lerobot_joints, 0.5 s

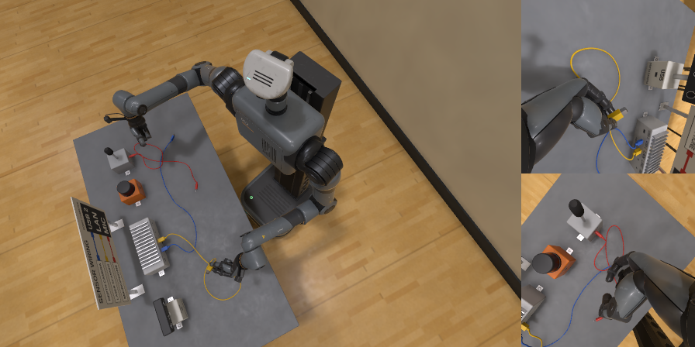R joints -16 53 24 122 71 -99 118, 428 -427 211, 29 72 -63, -10 -63 -77, 12, tips 17 26 108, 26 65 109, 6 44 75, -13 40 67. L joints -7 13 -13 114 28 -62 125, 550 145 95, 56 -80 -20, -20 -37 91, 6, tips 17 -33 124, 24 -58 125, 6 -53 125, -14 -42 56. Torso joints 708. Base. Camera 421 348 1287, -23 -28 -93, -72 70 -4
{"right_j1.pos": -15.5, "right_j2.pos": 53.2, "right_j3.pos": 23.5, "right_j4.pos": 121.8, "right_j5.pos": 70.9, "right_j6.pos": -99.5, "right_j7.pos": 117.9, "right_grip.pos": 12, "right_thumb_x.pos": 17.1, "right_thumb_y.pos": 26.4, "right_thumb_z.pos": 107.7, "right_index_x.pos": 25.6, "right_index_y.pos": 65.2, "right_index_z.pos": 108.6, "right_middle_x.pos": 5.6, "right_middle_y.pos": 43.9, "right_middle_z.pos": 75.2, "right_ring_x.pos": -13.1, "right_ring_y.pos": 40.2, "right_ring_z.pos": 66.6, "left_j1.pos": -7.2, "left_j2.pos": 12.7, "left_j3.pos": -12.8, "left_j4.pos": 114.0, "left_j5.pos": 28.1, "left_j6.pos": -62.2, "left_j7.pos": 125.4, "left_grip.pos": 6, "left_thumb_x.pos": 16.9, "left_thumb_y.pos": -33.3, "left_thumb_z.pos": 123.8, "left_index_x.pos": 24.4, "left_index_y.pos": -57.7, "left_index_z.pos": 125.0, "left_middle_x.pos": 5.6, "left_middle_y.pos": -53.1, "left_middle_z.pos": 125.1, "left_ring_x.pos": -13.5, "left_ring_y.pos": -42.5, "left_ring_z.pos": 56.5, "t1.pos": 708.5, "forward.pos": 0.0, "left.pos": 0.0, "turn_left.pos": 0.0}

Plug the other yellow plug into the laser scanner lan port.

{"right_j1.pos": -15.6, "right_j2.pos": 53.2, "right_j3.pos": 23.5, "right_j4.pos": 121.8, "right_j5.pos": 70.8, "right_j6.pos": -99.4, "right_j7.pos": 117.9, "right_grip.pos": 12, "right_thumb_x.pos": 17.0, "right_thumb_y.pos": 26.5, "right_thumb_z.pos": 107.6, "right_index_x.pos": 25.7, "right_index_y.pos": 65.2, "right_index_z.pos": 108.7, "right_middle_x.pos": 5.6, "right_middle_y.pos": 43.8, "right_middle_z.pos": 74.6, "right_ring_x.pos": -13.3, "right_ring_y.pos": 40.1, "right_ring_z.pos": 66.2, "left_j1.pos": -3.9, "left_j2.pos": 11.0, "left_j3.pos": -11.4, "left_j4.pos": 113.6, "left_j5.pos": 25.7, "left_j6.pos": -68.9, "left_j7.pos": 153.8, "left_grip.pos": 0, "left_thumb_x.pos": 19.9, "left_thumb_y.pos": -59.2, "left_thumb_z.pos": 113.8, "left_index_x.pos": 23.5, "left_index_y.pos": -45.1, "left_index_z.pos": 119.9, "left_middle_x.pos": 5.6, "left_middle_y.pos": -40.3, "left_middle_z.pos": 118.1, "left_ring_x.pos": -13.4, "left_ring_y.pos": -42.5, "left_ring_z.pos": 56.4, "t1.pos": 709.2, "forward.pos": -0.1, "left.pos": 0.0, "turn_left.pos": 0.0}
